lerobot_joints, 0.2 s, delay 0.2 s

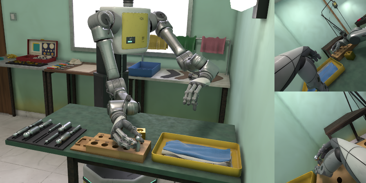R joints 21 -2 36 79 -12 -20 76, 708 -527 849, 93 15 -34, 17 -99 3, 32, tips 15 26 134, 25 75 136, 7 75 135, -11 44 71. L joints 53 1 -34 65 69 -46 -39, 716 -213 928, 13 -48 -87, -24 84 -49, 93, tips 10 4 133, 25 -106 136, 6 -106 136, -11 -107 132. Torso joints 768. Base. Camera 1356 -1152 1303, -69 66 -28, 69 73 2
{"right_j1.pos": 20.6, "right_j2.pos": -1.7, "right_j3.pos": 36.4, "right_j4.pos": 79.5, "right_j5.pos": -12.0, "right_j6.pos": -19.7, "right_j7.pos": 76.4, "right_grip.pos": 31, "right_thumb_x.pos": 14.6, "right_thumb_y.pos": 26.4, "right_thumb_z.pos": 133.6, "right_index_x.pos": 25.2, "right_index_y.pos": 75.1, "right_index_z.pos": 135.9, "right_middle_x.pos": 6.9, "right_middle_y.pos": 75.0, "right_middle_z.pos": 135.2, "right_ring_x.pos": -10.7, "right_ring_y.pos": 43.6, "right_ring_z.pos": 70.9, "left_j1.pos": 52.9, "left_j2.pos": 1.1, "left_j3.pos": -34.0, "left_j4.pos": 64.9, "left_j5.pos": 69.2, "left_j6.pos": -45.7, "left_j7.pos": -38.7, "left_grip.pos": 90, "left_thumb_x.pos": 9.7, "left_thumb_y.pos": 3.8, "left_thumb_z.pos": 133.5, "left_index_x.pos": 25.4, "left_index_y.pos": -106.0, "left_index_z.pos": 135.8, "left_middle_x.pos": 6.3, "left_middle_y.pos": -105.8, "left_middle_z.pos": 135.6, "left_ring_x.pos": -11.5, "left_ring_y.pos": -106.6, "left_ring_z.pos": 131.7, "t1.pos": 767.5, "forward.pos": 0.0, "left.pos": 0.0, "turn_left.pos": 0.0}

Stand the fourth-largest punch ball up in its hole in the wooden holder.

{"right_j1.pos": 18.3, "right_j2.pos": -1.9, "right_j3.pos": 35.1, "right_j4.pos": 84.5, "right_j5.pos": -11.5, "right_j6.pos": -23.6, "right_j7.pos": 77.2, "right_grip.pos": 31, "right_thumb_x.pos": 15.1, "right_thumb_y.pos": 26.3, "right_thumb_z.pos": 133.7, "right_index_x.pos": 25.2, "right_index_y.pos": 75.1, "right_index_z.pos": 135.8, "right_middle_x.pos": 6.8, "right_middle_y.pos": 74.6, "right_middle_z.pos": 135.3, "right_ring_x.pos": -10.7, "right_ring_y.pos": 43.1, "right_ring_z.pos": 70.2, "left_j1.pos": 52.9, "left_j2.pos": 1.1, "left_j3.pos": -34.0, "left_j4.pos": 65.0, "left_j5.pos": 69.2, "left_j6.pos": -45.8, "left_j7.pos": -38.6, "left_grip.pos": 91, "left_thumb_x.pos": 9.6, "left_thumb_y.pos": 4.0, "left_thumb_z.pos": 133.4, "left_index_x.pos": 25.3, "left_index_y.pos": -106.0, "left_index_z.pos": 135.8, "left_middle_x.pos": 6.3, "left_middle_y.pos": -105.9, "left_middle_z.pos": 135.6, "left_ring_x.pos": -11.4, "left_ring_y.pos": -106.8, "left_ring_z.pos": 131.7, "t1.pos": 767.5, "forward.pos": 0.0, "left.pos": -0.1, "turn_left.pos": 0.0}
